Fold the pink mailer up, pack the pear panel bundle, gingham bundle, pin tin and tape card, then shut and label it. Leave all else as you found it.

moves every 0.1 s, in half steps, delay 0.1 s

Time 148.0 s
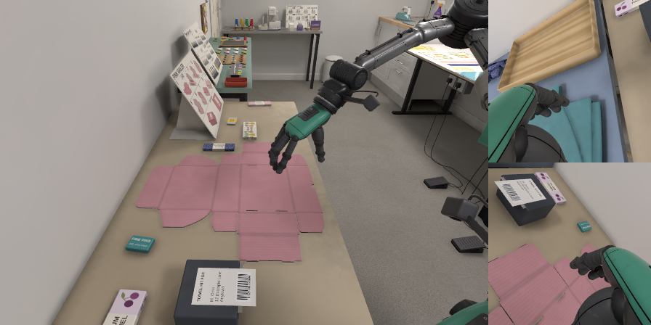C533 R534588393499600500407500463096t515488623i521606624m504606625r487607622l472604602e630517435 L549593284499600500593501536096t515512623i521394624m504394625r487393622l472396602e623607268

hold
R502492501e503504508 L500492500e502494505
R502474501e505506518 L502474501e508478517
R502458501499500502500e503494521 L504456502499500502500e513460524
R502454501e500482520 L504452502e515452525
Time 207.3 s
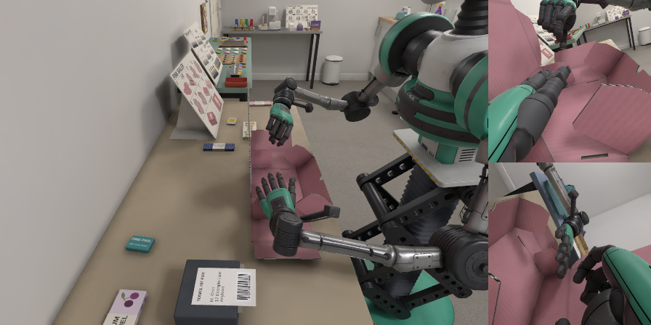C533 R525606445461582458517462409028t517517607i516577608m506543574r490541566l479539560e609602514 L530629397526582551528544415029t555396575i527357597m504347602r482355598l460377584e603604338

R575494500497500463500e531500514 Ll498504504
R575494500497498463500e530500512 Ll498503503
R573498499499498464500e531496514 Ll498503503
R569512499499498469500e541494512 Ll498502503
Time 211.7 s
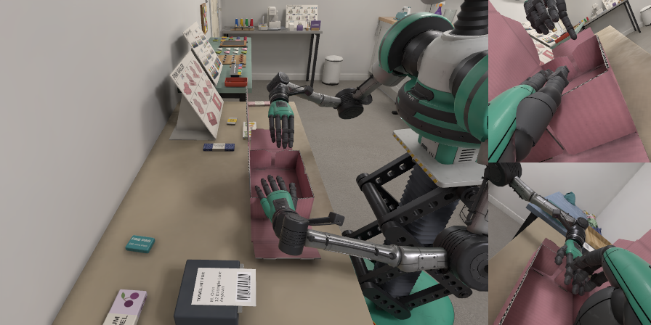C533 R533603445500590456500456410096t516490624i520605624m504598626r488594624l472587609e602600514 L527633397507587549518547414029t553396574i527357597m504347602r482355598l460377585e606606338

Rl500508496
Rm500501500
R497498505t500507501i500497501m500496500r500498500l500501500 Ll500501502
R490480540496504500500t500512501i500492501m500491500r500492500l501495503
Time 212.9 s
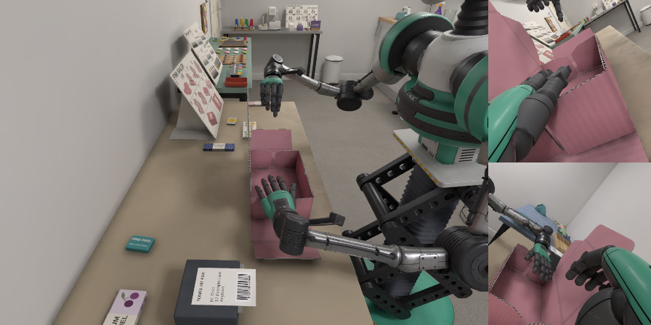C533 R526590479493581441492441420062t515509624i521586625m504587625r488587622l472587610e605594523 L527633397506587549518547414029t556396575i527357597m504347602r482355598l460377585e606606338

R481548597488508501500t500496500i500499500m500497500 Lt501501500
R481560582491506500500m500498500
R484572561493506501500 Lt499500500
R492590527t500499500
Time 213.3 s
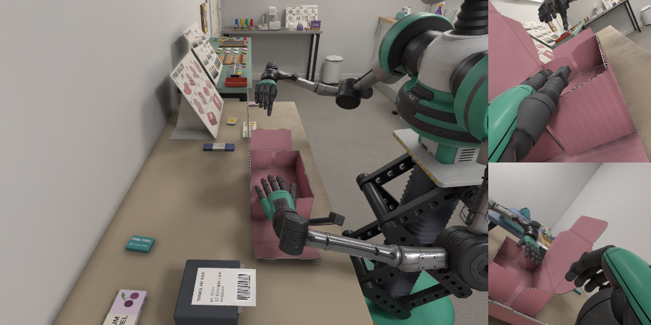C533 R523599499489574434488433427059t515510624i521584625m504585625r488585622l472587609e604593524 L527633397506587549518547414029t555396574i527357597m504347602r482355598l460377585e606606338

R496602498
R499590475498500499500 Ll500502502
R498566457493500501500
R499534436491500500500 Ll500502502
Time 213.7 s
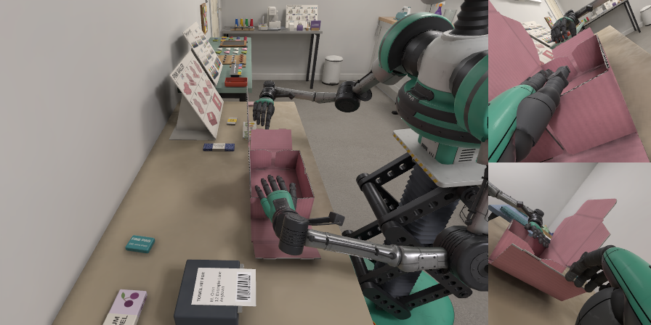C533 R522619499487572431487430430060t515509624i521584625m504585625r488585622l472587609e603597519 L527633397507587549518547414029t555396574i527357597m504347602r482355598l460378585e606606338

R500504420488500501500
R501486414485500504500 Ll500502503
R500480416480500504500
R499478422477500502500 Ll499502503
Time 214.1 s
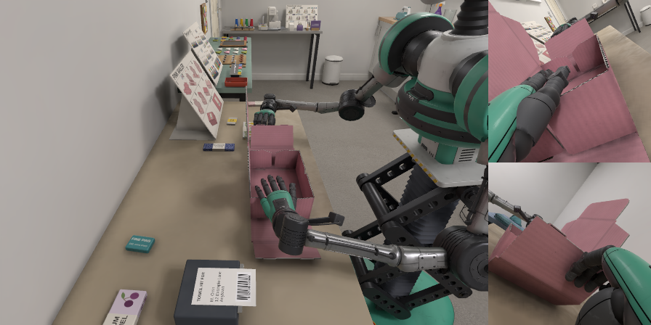C533 R522620484486566426489424435060t515509624i521584625m504584625r488585622l472587609e606602513 L527633397507587549518547414029t555396574i527357597m504347602r482355598l460377585e606606338

R498476428479500503500e511520468 Ll499502502
R496474434483498503500 Ll499503503
R491472438490494502500i501501500
R489474444499490502500 Ll499501501
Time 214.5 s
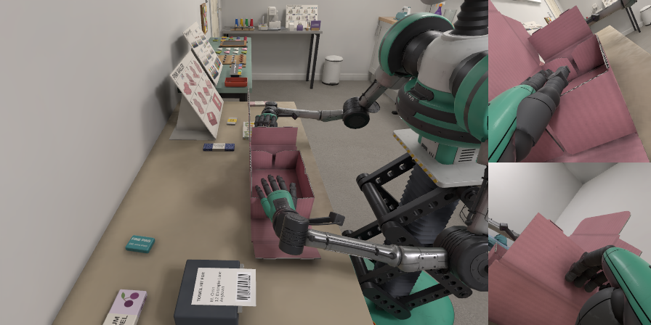C533 R522614469485554417491416447060t515509624i521583625m504584625r488585622l472587609e608606506 L527633397506587549518547414029t554396574i527357597m504347602r482355598l461378586e606606338

R488478450507488503500
R493486455519490507500
R498496462529490509500i500501500 Ll499501501
R503502470533492514500i500501500
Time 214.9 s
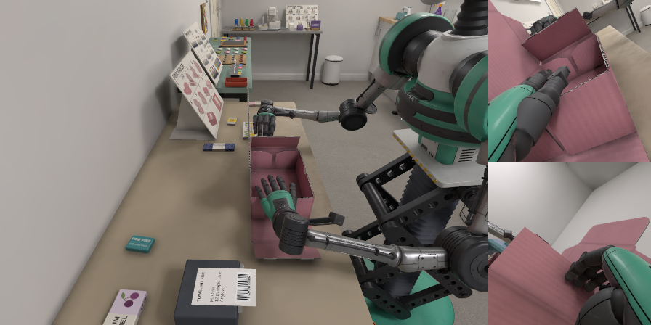C533 R520610458490558419498418442060t515509624i521584625m504584625r488585622l472587609e603606503 L527633397507587548518547413029t555396574i527357597m504347602r482355598l460377585e606606338

R504506478533496514500
R505508480533498514500
R504510482533498514500 Lt499500500
R503516484533500514500
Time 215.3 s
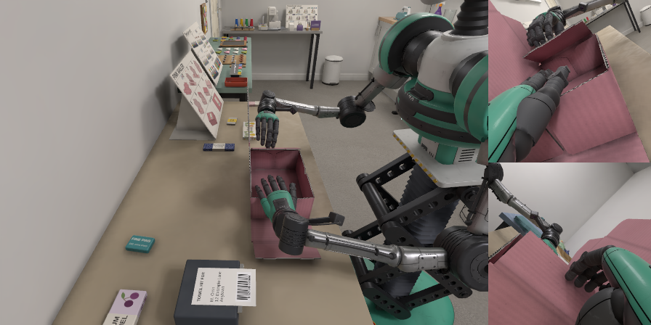C533 R521611453487575435507436424060t515509624i521585625m504584625r488585622l472587609e603604506 L527633397507587548518547413029t554396574i527357597m504347602r482355598l460377585e606606338

R502522486533504514500 Lt499499500
R501528489530506512500 Lt499500500
R499534488527506508500 Lt498499500
R496540489525506503500 Lt500501500l499502502
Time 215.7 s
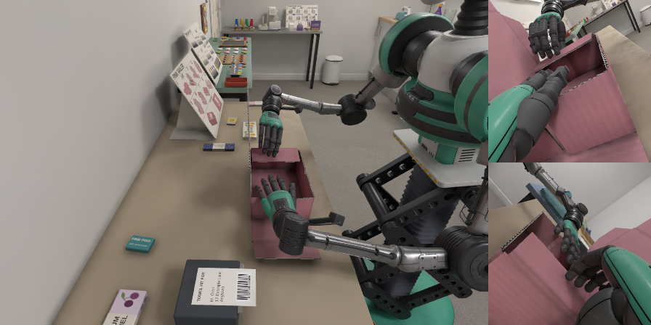C533 R521616451478587455511456411061t515509624i521585625m504584625r488585622l472587609e604603509 L527633397506587548518547413028t553395574i527357597m504347602r482355598l460377585e606606338

R496540489520506500500 Lt500500501
R496526494511504501500i500499501
Lt499500501
Ri499498500 Lt500501500
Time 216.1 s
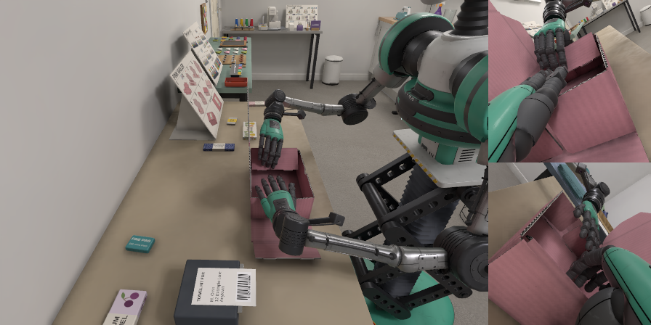C533 R521623449475592469508470405061t515509624i521586626m504584625r488585622l472587609e605603510 L527633397506587549518547414028t552395574i527357597m504347602r482355598l460377585e606606338

Ri499497500 Lt500501500
Lt503502501
Ri500498500
hold
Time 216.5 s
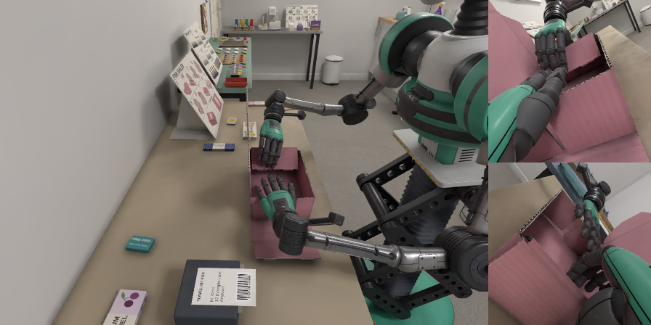C533 R521623449475592469508470405060t515509624i520584626m504584625r488585622l472587609e605603510 L527633397507587549518547414028t550395574i527357597m504347602r482355598l460377585e606606338

Rt500503500i501501500m500497500r500498500l500497500 Lt501501500
R498502499t500505500m500495500r500495500l500495500
Rt500505500m500495500 Lt500500501l499502503
Rt500499500m500495500r500495500l500496500 Lt503501500
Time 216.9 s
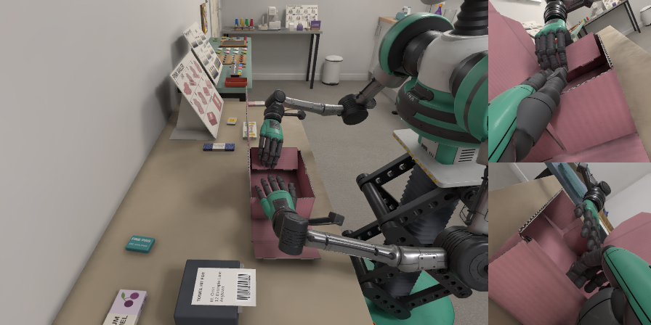C533 R521623449475592469507470405058t515511624i521585626m504582625r488583622l472584609e605603510 L527633397507587549518547414028t551395574i527357597m504347602r482355598l460377585e606606338

Rt500506500i500497500m500499500r500498500l500498500 Lt501500500
Rt501521497i500490499m500496499 Lt499500500
Rt503535492i499484498m500493498 Ll500504504
Rt503536491i499484498m500492498
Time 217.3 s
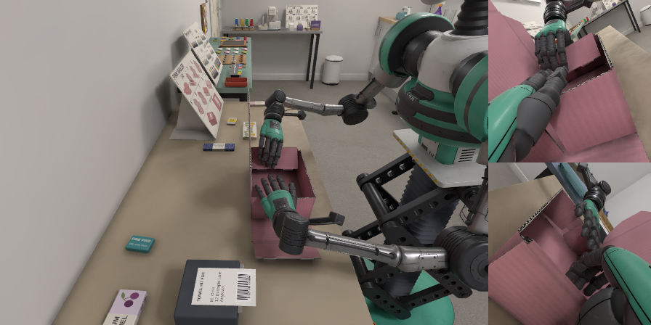C533 R521623450475592469507470405054t515513624i521583626m504579625r488579622l472580609e605603510 L527633398506587549518547413028t552395574i527357597m504347602r482355598l460377585e606606338

Rt503534490i499482497m500489498r500499500l500499500
Rt502525492i500483497m500489499r500493500l500493500 Ll499500500
Rt502522492i500481495m500489498r500490500l500490500 Ll499499499
R498498495t502524491m501490498r500490500l500490500 Ll499499499
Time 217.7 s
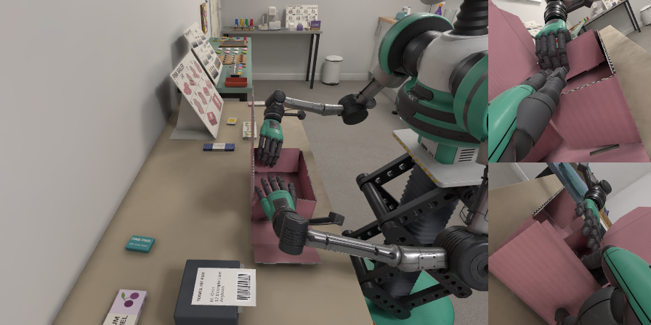C533 R521624450475592469507470405024t516531622i521571625m504570624r488577622l472578609e605603510 L527633398506587548518547414028t551395574i527357597m504347602r482355598l460379587e606606338

R498498499t502526491i499484496m501491498r500493500l500493500
R497498501 Ll500501500
R497498501 Ll500501500
R496498503t503523491m500491497 Ll500501501
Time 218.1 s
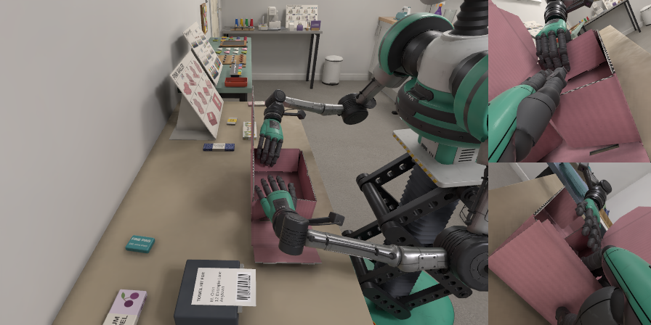C533 R521624451475592469507470405018t515534622i520567625m505567625r488567622l472568609e605603510 L527633397507587548519547414028t551395574i527357597m504347602r482355598l460377585e606606338

R496498503500500500500i500486495m500491496r500498499
R497498505t503524490i500482494m500487495r500493498l500497500 Ll500500501
R497498507 Ll500501502
R497498507t503522491i499482494m500486495l501496500 Ll500502503
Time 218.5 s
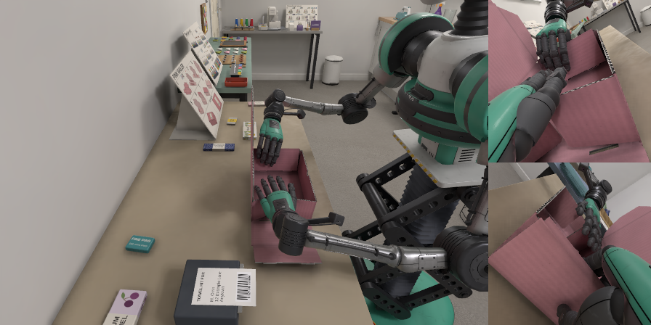C533 R521624451475592470508471405014t515537621i521566625m504566625r487566622l472567609e605603511 L527633397507587549519547414028t551395574i527357597m504347602r482355598l460376583e606606338

R497498507
R497498507i499484494m500487495r501494498l501496499 Ll500503504
R498498510 Ll500503503
R498498510 Ll500503503
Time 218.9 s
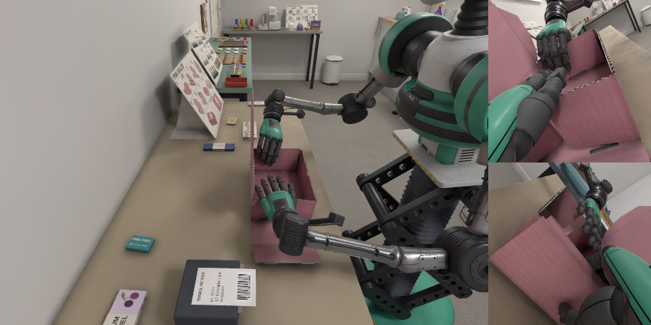C533 R521624452475592470508471405009t514539621i520563624m504563625r487564621l472565610e605603511 L527633397506587549518547414028t550395574i527357597m504347602r482355598l460376584e606606338

R496498509 Ll500505505
R496496509 Ll499501500
R497498512 Ll498500499
R498502510 Ll498499497
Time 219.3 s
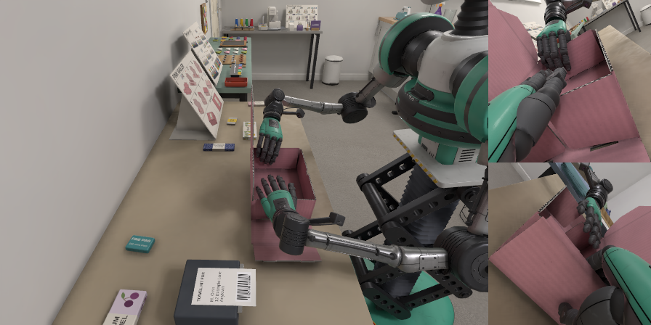C533 R521624453475592470508471405008t514539621i520563624m503562625r488563621l472565609e605603511 L527633397506587549518547414028t550395574i527357597m504347602r482355598l461380589e606606338

R497508507 Ll498499497
R497508505 Ll498499496
R497508505 Ll499498495
R497508505 Ll499499496
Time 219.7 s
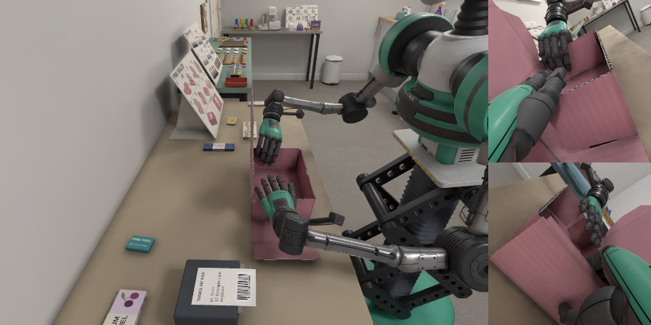C533 R521625454475592470508471405008t514539621i520562624m503562625r488563621l472565609e606603512 L527633397507587548518547413028t550395574i527357597m504347602r482355598l460379588e606606338

R497506505t504520492i500485495m501487494l500497500 Ll500500498
Ll500500499
Ll500500499
Rt504521492m501486494l501496499 Ll500499500
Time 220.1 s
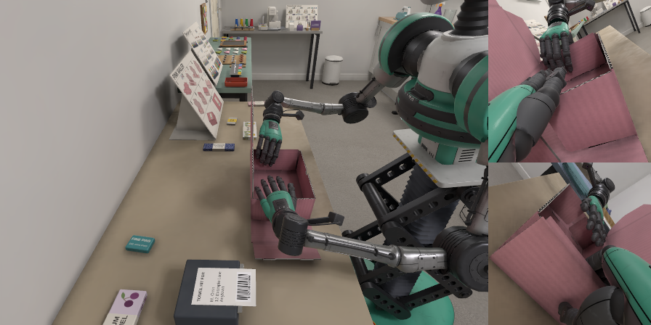C533 R521626455475592470508471405007t515540621i521562624m504561624r488562621l472564609e606603512 L527633397508587548519546413028t550395574i527357597m504347602r482355598l460378584e606606338

hold
R496502503
R496504503 Lt500501502
R496508503
R496512503 Ll500500501
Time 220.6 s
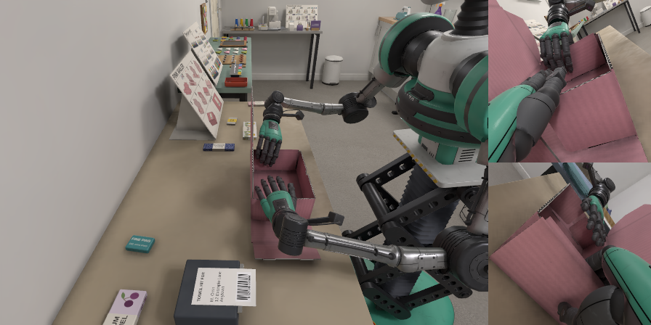C533 R521626455475592470508471405007t515540622i521562624m504561625r488562621l472563609e606603512 L527633397508587548519546413028t550395574i527357597m504347602r482355598l460377583e605606338

R496514503m501486493r500496499 Ll500500502
hold
Lt501500500
R497514501
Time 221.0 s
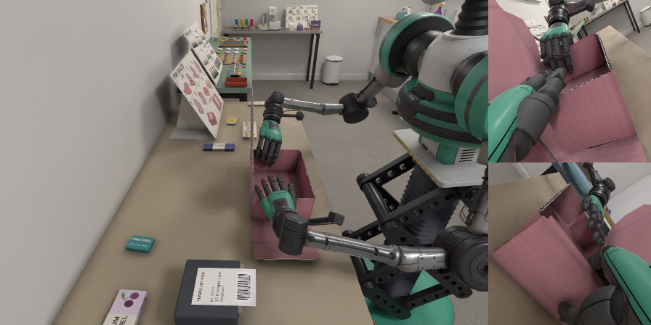C533 R521627455475592470508471405006t515540622i521561624m504561624r488562621l472564609e606603511 L527633397508587548519546413028t550395575i527357597m504347602r482355598l460376584e605606338

Ll500502502
Rt505519492m500486492r500496499
hold
R496516503
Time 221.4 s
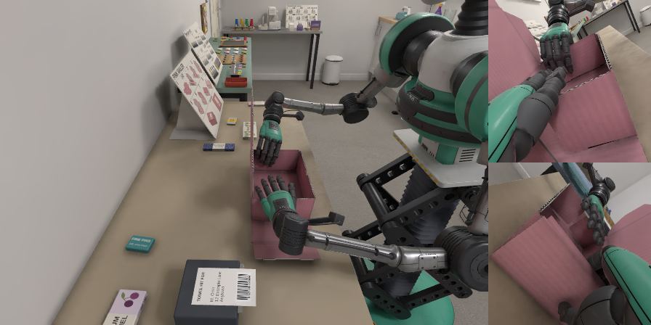C533 R521627455475592470508471405005t515540622i521561624m503560624r487561621l472564609e606603511 L527633397507587548519546413028t551395574i527357597m504347602r482355598l460377585e606606338

R496520503
R496524503
R497526501
Rt504524488m502492498l501497500
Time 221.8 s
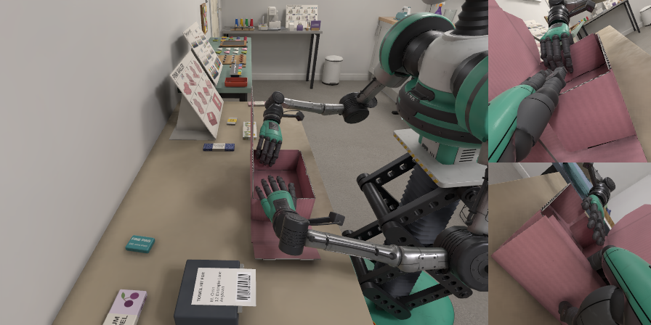C533 R521627455474592470508471405004t514541622i521560624m503559623r487561621l472563609e606603511 L527633397508587548519546413028t551394574i527357597m504347602r482355598l460378585e606606338

Ll499500500
hold
hold
R497522501495498506500t504517492i499491497m500493497
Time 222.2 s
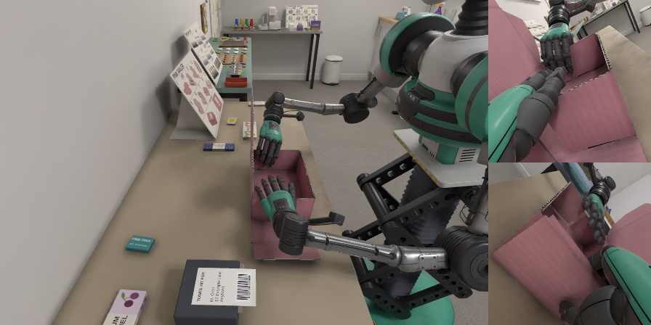C533 R521627455474592470508471405003t514542621i521560624m505560625r487561621l472564610e606603512 L527633397508587548519546413028t551394574i527357597m504347602r482355598l460377585e605606338

R498520504491498515500t503512495i499494498m500495498r500498499
R500516504489496519500t502509497i500496499m500496499
R500514504488496521500t501507498i501497499 Ll500501501
R504516506486494524500t500506499i501497500m500497499r500499500
